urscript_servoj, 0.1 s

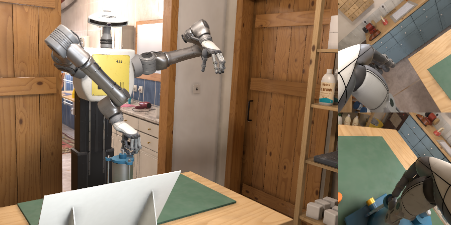R joints 99 45 -119 118 -148 40 -81, 527 -93 183, 0 -1 -100, 86 51 -1, 1, tips 18 38 122, 19 63 123, 7 47 79, -11 43 71. L joints 69 97 -40 136 86 -79 62, 522 341 553, 0 0 -100, -100 0 0, 104, tips 9 10 133, 25 -112 135, 7 -113 135, -11 -113 131. Torso joints 931. Base. Camera 1878 -829 626, -81 56 -16, 56 83 4
servoj([1.7229, 0.7816, -2.0784, 2.0544, -2.5888, 0.6901, -1.4105]) # right
rq_move(254) # right
set_thumb([0.018, 0.038, 0.122]) # right
set_index([0.019, 0.063, 0.123]) # right
set_middle([0.007, 0.047, 0.079]) # right
set_ring([-0.011, 0.043, 0.071]) # right
servoj([1.2112, 1.6996, -0.7047, 2.3756, 1.5056, -1.3834, 1.0752]) # left
rq_move(0) # left
set_thumb([0.009, 0.010, 0.133]) # left
set_index([0.025, -0.112, 0.135]) # left
set_middle([0.007, -0.113, 0.135]) # left
set_ring([-0.011, -0.113, 0.131]) # left
set_torso([0.931])
set_base([0.000, 0.000, 0.0000])

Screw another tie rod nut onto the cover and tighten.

servoj([1.6819, 0.7905, -2.0193, 2.0640, -2.5558, 0.7915, -1.3804]) # right
rq_move(255) # right
set_thumb([0.018, 0.049, 0.118]) # right
set_index([0.021, 0.054, 0.119]) # right
set_middle([0.007, 0.047, 0.076]) # right
set_ring([-0.011, 0.043, 0.068]) # right
servoj([1.2124, 1.6987, -0.7046, 2.3742, 1.5064, -1.3845, 1.0744]) # left
